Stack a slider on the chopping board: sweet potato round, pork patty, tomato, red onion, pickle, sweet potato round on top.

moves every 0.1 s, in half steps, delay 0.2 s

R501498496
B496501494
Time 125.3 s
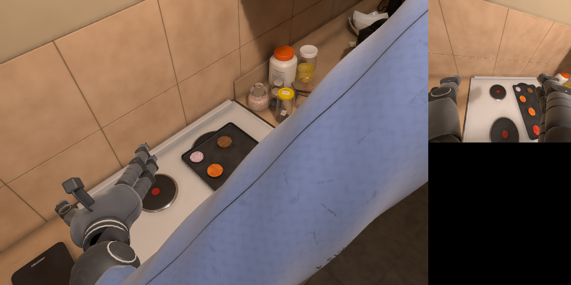C549 R435620331464546581586483547152t500408677i515590678m485590678e549522299

B486502479
B475505461
B466507448
R508492494 B463508443
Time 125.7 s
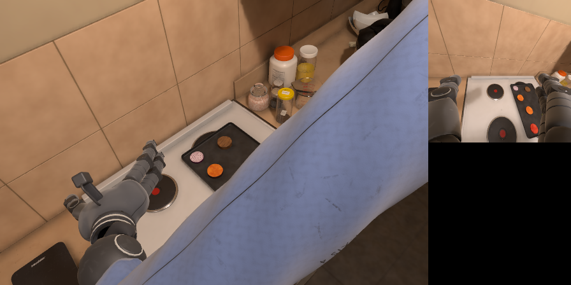C549 R444621336469546583589483542152t500408677i515590678m485590678e556522297

B466507449
B475505462
B487502480
hold
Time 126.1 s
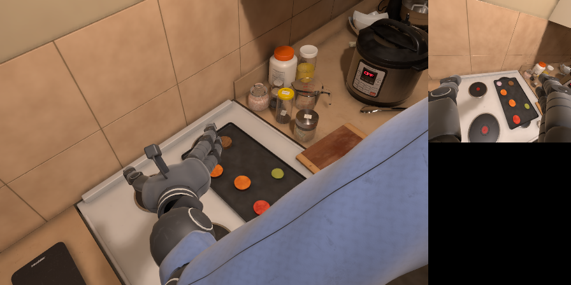C549 R469619344480546587594484530152t500408677i515590678m485590678e571522293

hold
hold
hold
hold
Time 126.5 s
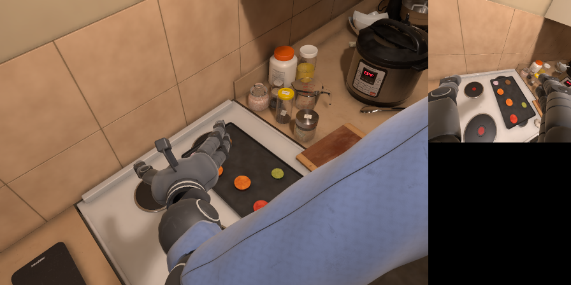C549 R470621348482546587594483528152t500408677i515590678m485590678e575522292

hold
hold
hold
hold
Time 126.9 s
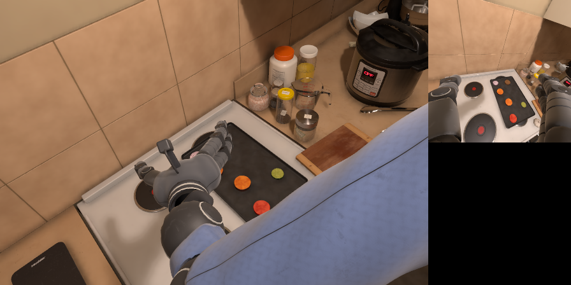C549 R471620346482546587594483528152t500408677i515590678m485590678e575522292

hold
hold
hold
hold
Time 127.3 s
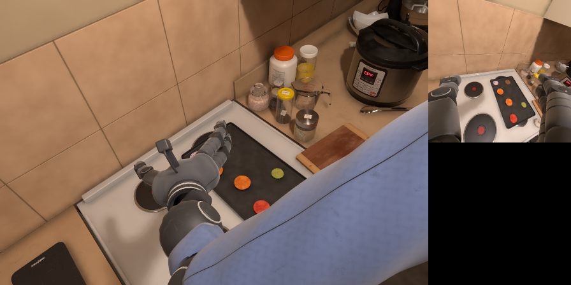C549 R471620347482546587594483528152t500408677i515590678m485590678e575522292

hold
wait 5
R505510505494498498500t500507500i500493500m500493500
R511524513489496495500t500512500i500488500m500488500
R517544528481496493500t500511500i500489500m500489500
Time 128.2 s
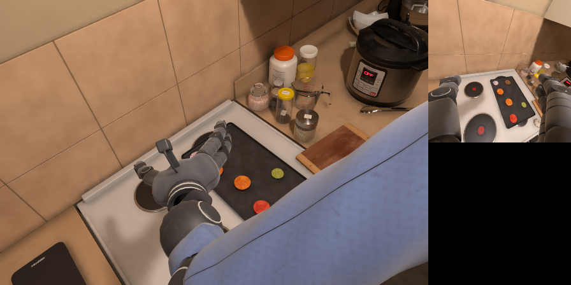C549 R471620347482546587594483528152t500408677i515590678m485590678e575522292

R521562537475494491500t500509499i500490499m500490499
R525576544472492490500t500507500i500489500m500489500e525514608
R529584545472492490500t500506500i500489500m500489500
R528584543472492490500t500506500i500488500m500488500
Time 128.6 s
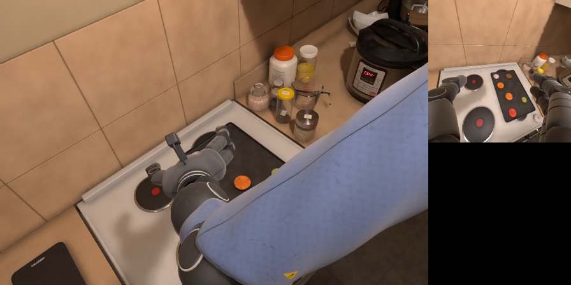C549 R474630352482557580593483533134t500421677i515577678m485577678e578523306

R527586545472492490500t500507500i500489500m500489500
R527586547472492488500t500507500i500489500m500489500
R527588545472494488500t500508500i500488500m500488500e521544607
R525588544472494490500t500508500i500488500m500488500e522546603
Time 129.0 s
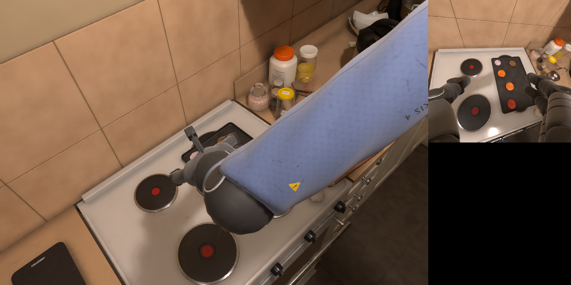C549 R480649362483573566589484542111t500429677i515563678m485563678e584528329

R525588544472492490500t500509499i500488497m500488497e524552604
R527588545472492490500t500509499i500488491m500488491
R527588547473492491500t500510500i500495496m500495496
R525586546473492491500t500510500i500495493m500495493
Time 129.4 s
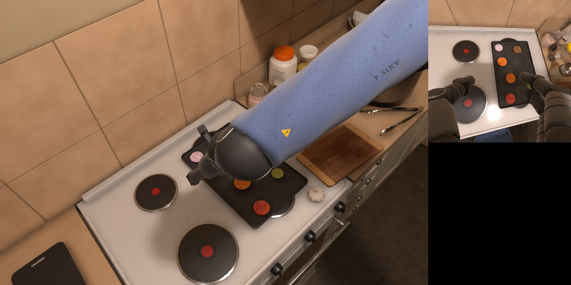C549 R485668371486586549586486549088t500439677i515549678m485549678e588537350

R527588547472494490500t500512494i500498496m500498496e527592615
R527588547472494490500t500512490e527600613
R528590549473492491500t500506501i500496498m500496498e523596597
R527586547473492491500t500500501i500500499m500500499e522604593
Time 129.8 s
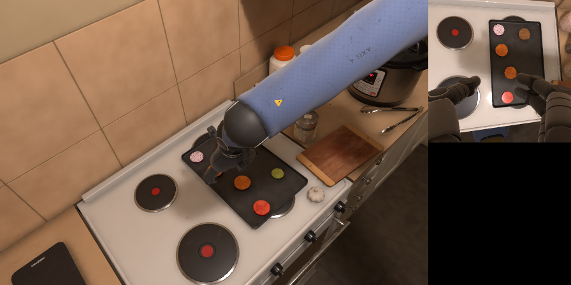C549 R491687381491595530582490556066t500451675i515540669m485540669e593551371

R523582544473494491500t500502498i500499500m500499500e522618593
R521574539475494491500t500508495i500496499m500496499e520624586
R515564529481494493500t500501495i500501500m500501500e514614570
R508546515489496495500t500499497i500502500m500502500e505578543
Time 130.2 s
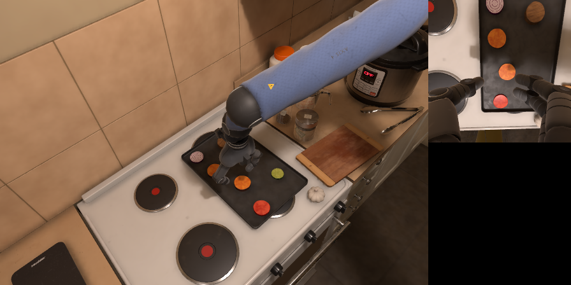C549 R497706391496599510579496561058t500457672i515538668m485538668e599573390

R503530503e497538518
R501512496498500499500
hold
hold
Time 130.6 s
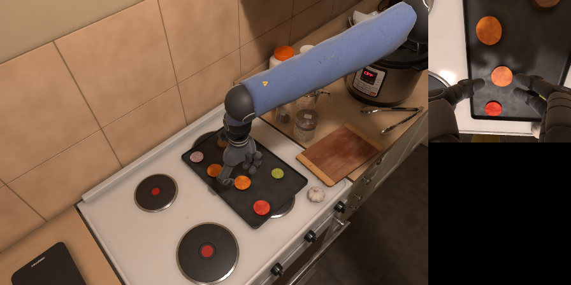C549 R499718396500600500577500564057t500460667i515539668m485539668e600589400

hold
hold
hold
R499494496
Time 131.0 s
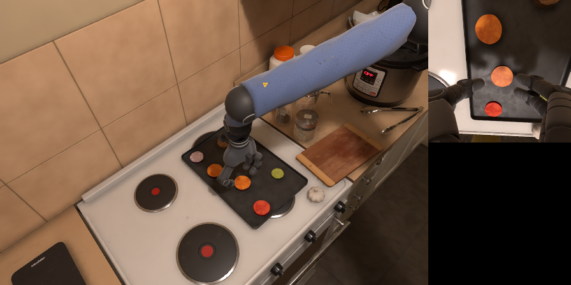C549 R499718395500600499577500564057t500459666i515539668m485539668e601589400

R500494494
hold
hold
hold
R501498498
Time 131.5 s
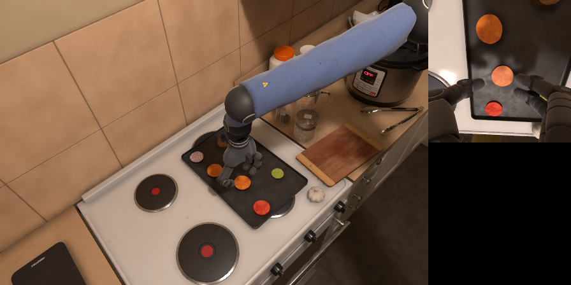C549 R499718395500600500577500564057t500459666i515539668m485539668e600589400

R502500499
R504502501
R506502502
R506504502
R502506499
R501508498
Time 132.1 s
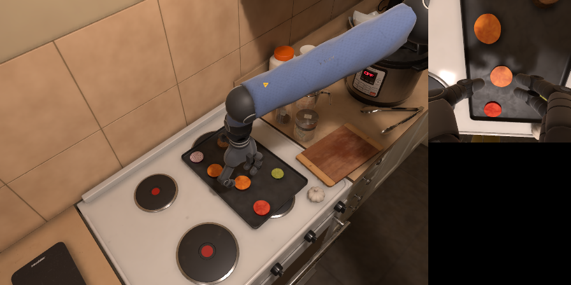C549 R500719396500600500577500564057t500459666i515539668m485539668e601589401

R499510498
R501510498
R501508498
R501508496
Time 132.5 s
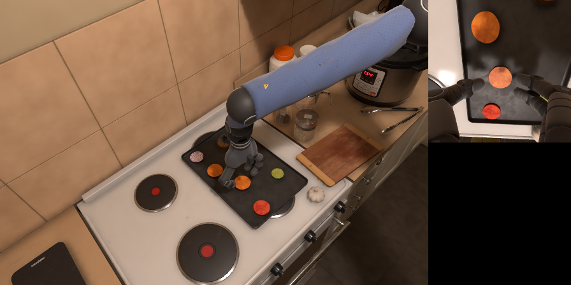C549 R500721396500600499577500564057t500459666i515539668m485539668e601591401

R499508496
R499508496
R499508498
R501510498
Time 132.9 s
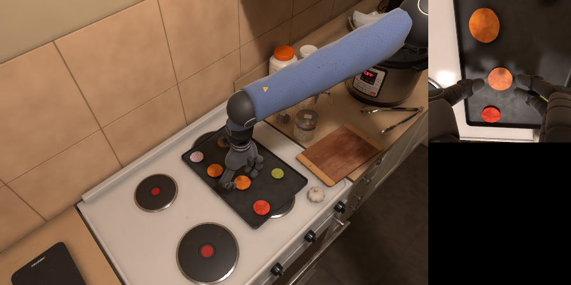C549 R500723396500600500577500564057t500459666i515539668m485539668e600592402

R501510498
R501508496
R501504496
R501502498
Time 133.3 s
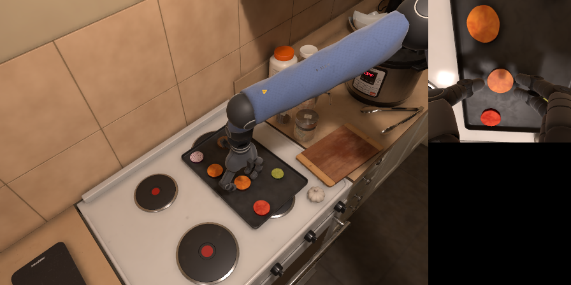C549 R500726396500600499577500564057t500459666i515539668m485539668e600594402

R501502498
R499504498
hold
R499502498
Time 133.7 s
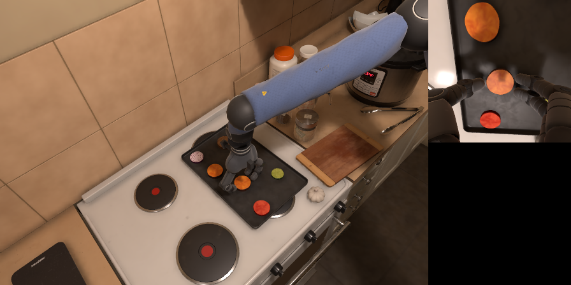C549 R500727396500600499577500564057t500459666i515539668m485539668e600595402

R501502496
R501504496
R501502498
R501502498
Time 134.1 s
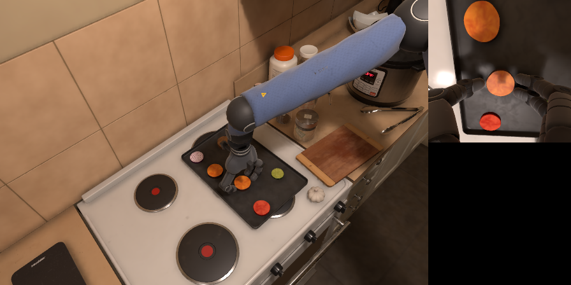C549 R500729396500600500577500564057t500459666i515539668m485539668e599595403

R501504496
R501504496
R501496498
Rt500499501
hold
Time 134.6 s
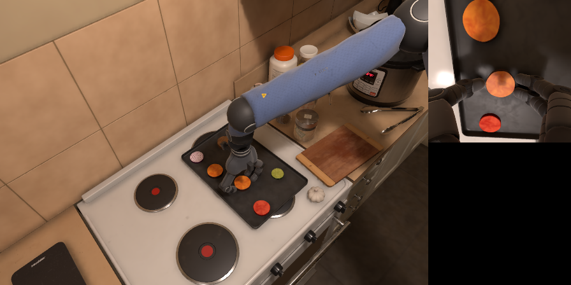C549 R500729396500600500577501564057t500460666i515539668m485539667e599596403

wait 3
R501498496
hold
Rt500500499
hold
hold
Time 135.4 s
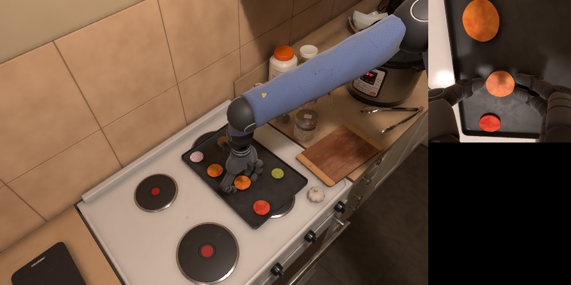C549 R500729396500600499577500564058t500459666i515539668m485539668e599596403

R499506496t500506495i500492493m500492493
R499512496t500512493i500488493m500488493
R501512498i500489494m500489494
Rt500503500i500496498m500496498
Rt500498503i500502500m500501500
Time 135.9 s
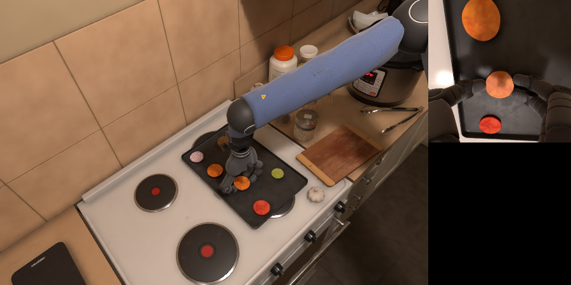C549 R500731396500600499577501564047t500464662i515533662m485533662e599597403

Rt500501502i500500499m500500499
Rt500504500i500498498m500498498
Rt500505499i500496497m500496497
Rt500505498
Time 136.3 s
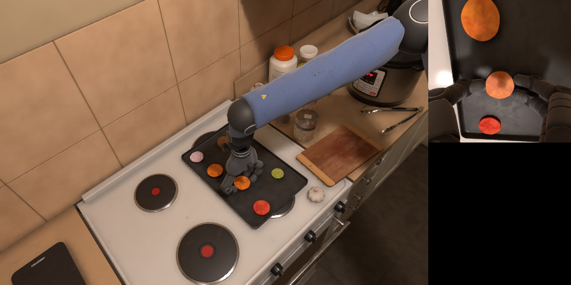C549 R500731396499600499577501564050t500462662i515535662m485535662e599597403

Ri500496498m500496498
Rt500505497
R501496496
R501490496t500504498
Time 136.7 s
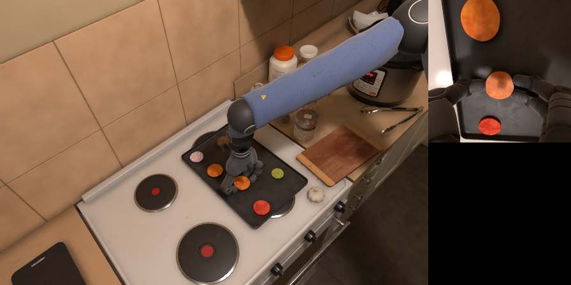C549 R500731396500600499577501564048t500463661i515533660m485533660e599597403

R501480498
R501472498t500503499i500497499m500497499
R503466497
R507466498
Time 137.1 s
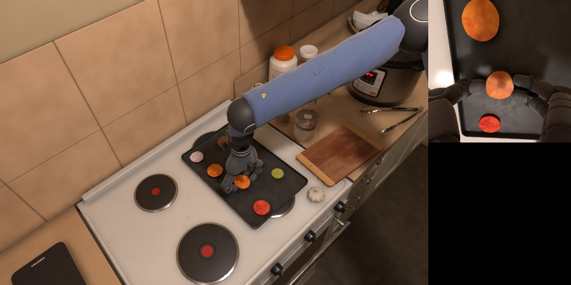C549 R500729396500600500577500564048t500463660i515533660m485533660e599596403

R510470501
R510478501
R506488500
hold
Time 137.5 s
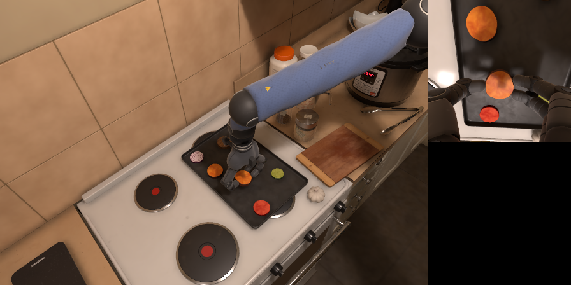C549 R502723396500600500577500564048t500463660i515533660m485533660e602593402

hold
R514490502
R533482507
R556472515
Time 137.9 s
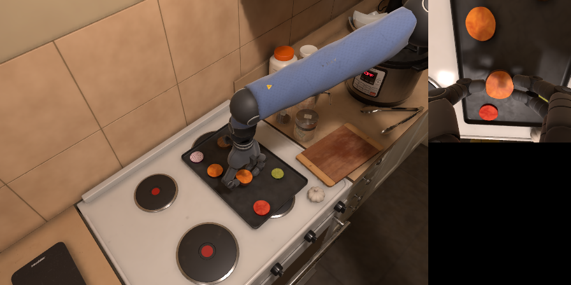C549 R502722397500600500577500564048t500463660i515533660m485533660e603592402

R575468520e573482507
R592468527
R600470529501498498500
R602474530e607514519
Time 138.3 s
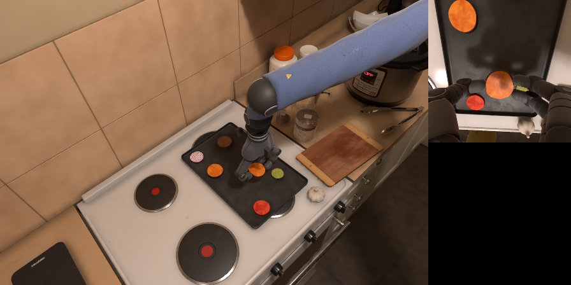C549 R516717401500600500577500564048t500463660i515533660m485533660e615589404

R604480530e610532522
R605486533
R605490533
R606492531501498498500
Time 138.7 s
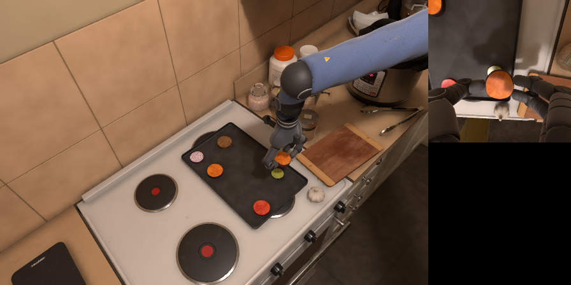C549 R537713407500600500576500565048t500463660i515533660m485533660e638591407

R606496531e605520493
R606502531e602524490
R604508530e600530490
R600514529501500498500e594536490
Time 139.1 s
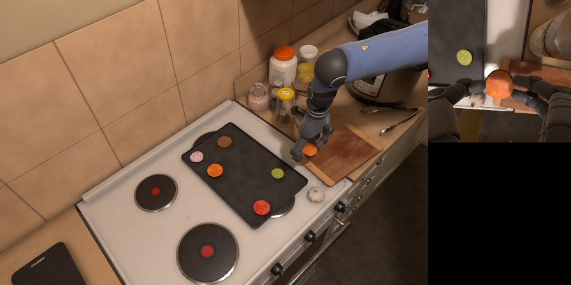C549 R560712414499600500576501565048t500463660i515533660m485533660e661595406

R592520527e584540489
R577528523e569540492
R562532517e552538493
R542534511502498499500e534532497
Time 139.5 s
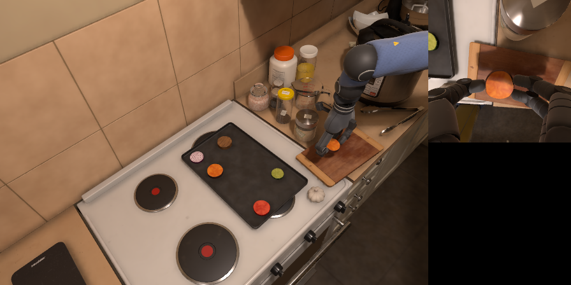C549 R580716420499600500576501565048t500463660i515533660m485533660e682602403

R528536505e521526499
R514528502
R505518497
R501506498
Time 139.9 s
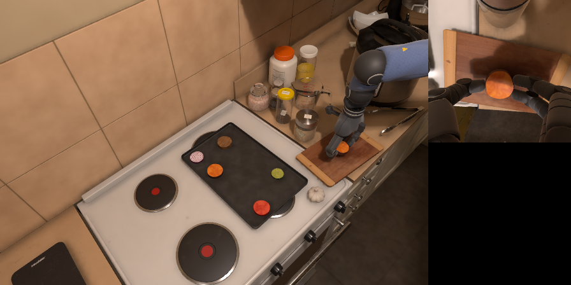C549 R589724423500600500575500566048t500463660i515533660m485533660e690608402

hold
hold
hold
R499500496
R499504496
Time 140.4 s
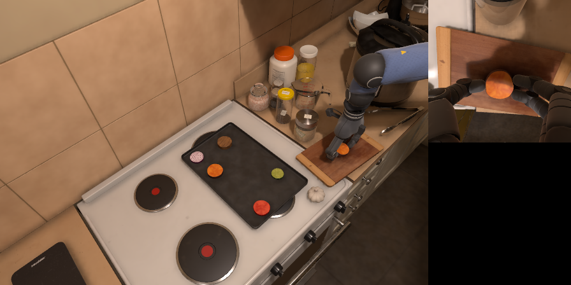C549 R589726423500600500575500566048t500463660i515533660m485533660e691609403

R501506498
R501506498
R499506498
R499504496
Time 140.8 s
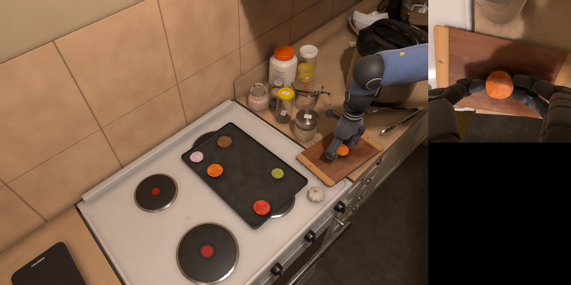C549 R589728423500600500575500566048t500463660i515533660m485533660e690610403

R499502496
R501500496
R501502498
R501502498
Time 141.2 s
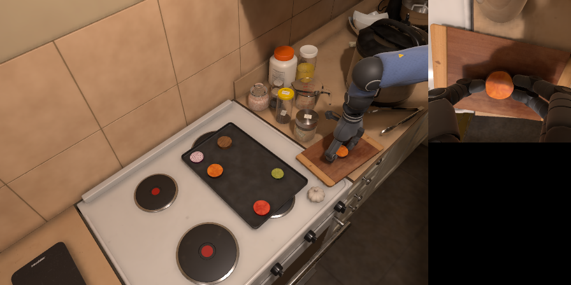C549 R589729423500600500575500566048t500463660i515533660m485533660e690610403

R501496498
hold
hold
hold
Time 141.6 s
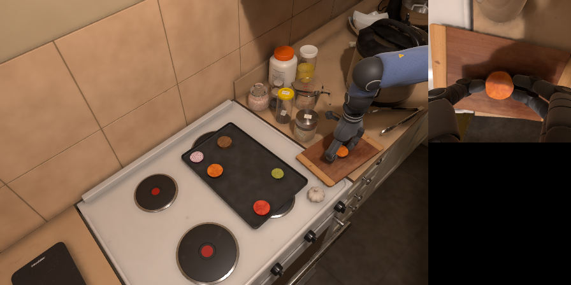C549 R589729423500600500575500566048t500463660i515533660m485533660e690611403

hold
hold
R499496498
R499494498
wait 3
Rt500503500i500498500m500498500
